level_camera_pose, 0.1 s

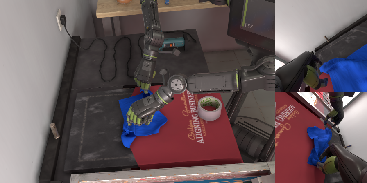R -35 904 1021, -12 99 6, -35 1 -94, 0, tips 16 39 123, 17 58 125, 7 45 63, -10 43 56, -22 42 51. L -69 867 798, -24 97 -5, 95 24 21, 32, tips 15 -14 124, 15 -80 125, 6 -44 74, -10 -41 66, -21 -39 59. Camera 946, -6 66 74, 100 8 0
R491726505488599506465501406000t500500500i500500500m500500500r500500500l500500500 L483717450476597495595524521032t500500500i500500500m500500500r500500500l500500500

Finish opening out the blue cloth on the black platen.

Rt500511496i501489496 L490718452485599497598515514032t499500500l500500499
